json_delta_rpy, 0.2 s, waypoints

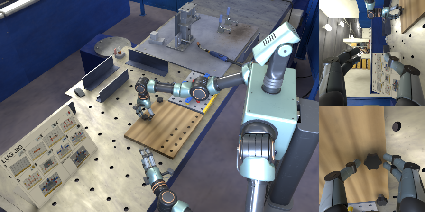R 661 -243 37, 0 0 -100, 93 -37 0, 52, tips 0 -35 145, 12 34 146, -12 34 147. L 501 200 255, 65 -76 2, 5 2 -100, 55, tips 0 37 145, 12 -35 146, -12 -35 146. Base. Camera 168 953 1283, 24 -70 -67, -96 -29 -3

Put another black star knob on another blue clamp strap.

{"right": {"position": {"x": -0.4, "y": 0.2, "z": 0.8}, "grip": 0.22, "thumb": {"thumb_x": 0.0, "thumb_y": 12.0, "thumb_z": 0.0}, "index": {"index_x": 0.0, "index_y": -12.0, "index_z": 0.0}, "middle": {"middle_x": 0.0, "middle_y": -12.0, "middle_z": 0.0}}, "left": {"position": {"x": -0.8, "y": -0.6, "z": 0.3}, "rotation": {"roll": 0.1, "pitch": 0.0, "yaw": 0.0}, "thumb": {"thumb_x": 0.0, "thumb_y": -0.7, "thumb_z": -0.7}, "index": {"index_x": 0.0, "index_y": -0.4, "index_z": 0.0}, "middle": {"middle_x": 0.0, "middle_y": -0.3, "middle_z": 0.0}}, "base": {"forward": 0.0, "left": 0.1, "turn_left": 0.0}}
